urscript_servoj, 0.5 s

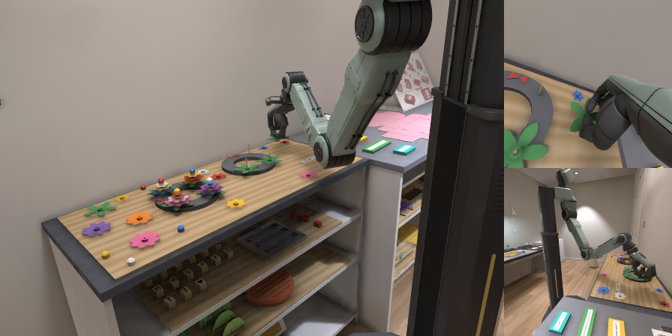R joints 73 29 93 3 -85 -5, 301 -626 75, 0 0 -100, 38 -93 0, 2, tips 22 40 129, 25 69 131, 8 54 76, -13 51 67. Torso joints 575. Base. Camera 324 800 514, 6 -93 -37, -100 -4 -6
servoj([1.2776, 0.5132, 1.6191, 0.0558, -1.4852, -0.0807])
rq_move(251)
set_thumb([0.022, 0.040, 0.129])
set_index([0.025, 0.069, 0.131])
set_middle([0.008, 0.054, 0.076])
set_ring([-0.013, 0.051, 0.067])
set_torso([0.575])
set_base([0.000, 0.000, 0.0000])

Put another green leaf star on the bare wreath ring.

servoj([1.0652, 0.5334, 1.6006, -0.1214, -1.4972, 0.1735])
rq_move(255)
set_thumb([0.023, 0.046, 0.126])
set_index([0.025, 0.064, 0.128])
set_middle([0.008, 0.053, 0.076])
set_base([0.000, 0.000, 0.0003])
